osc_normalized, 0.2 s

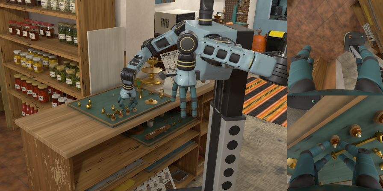R 390 -227 44, 3 -22 -97, 99 14 0, 20, tips 19 -19 130, 19 17 129, -19 19 129, -19 -17 129. L 263 429 335, 0 0 -100, 0 -100 0, 112, tips 19 66 131, 19 -66 131, -19 -66 131, -19 66 131. Base. Camera 552 1350 751, -15 -92 -37, -99 16 1

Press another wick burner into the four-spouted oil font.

[-0.002, 0.002, -0.005, 0.000, 0.000, 0.000, 0.54, 0.000, -0.065, 0.029, 0.000, 0.108, 0.044, 0.000, 0.099, 0.041, 0.000, -0.110, 0.044, 0.000, 0.000, 0.000, 0.000, 0.000, 0.000, -1.00, 0.000, 0.000, 0.000, 0.000, 0.000, 0.000, 0.000, 0.000, 0.000, 0.000, 0.000, 0.000, 0.000, 0.000, 0.000]
